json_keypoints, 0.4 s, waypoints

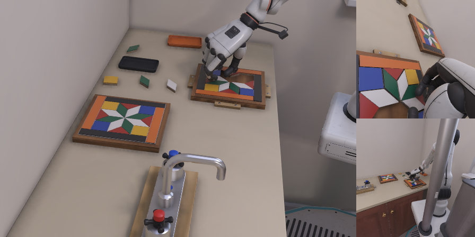R 546 49 24, 19 -10 -98, 49 87 0, 15, tips 25 41 155, 25 92 157, 9 61 105, -14 57 94, -30 55 84. Base. Camera 167 1438 768, 29 -79 -54, -92 -39 7
{"arm": {"points": [523.6, 61.8, 141.6, 537.4, 34.2, 24.3, 554.5, 64.4, 24.3], "thumb": [24.7, 40.8, 154.8], "index": [24.9, 92.4, 157.0], "middle": [9.2, 61.3, 105.2], "ring": [-14.0, 57.0, 94.3], "little": [-30.2, 55.3, 84.3]}, "base": [0.0, 0.0, 0.000]}

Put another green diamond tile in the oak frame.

{"arm": {"points": [554.1, 75.8, 170.4, 565.2, 49.7, 52.5, 582.1, 80.2, 52.5], "thumb": [24.8, 41.4, 154.8], "index": [24.9, 92.2, 157.0], "middle": [9.2, 61.4, 105.4], "ring": [-14.1, 57.1, 94.2], "little": [-29.9, 55.4, 84.3]}, "base": [-0.3, 0.1, 0.000]}
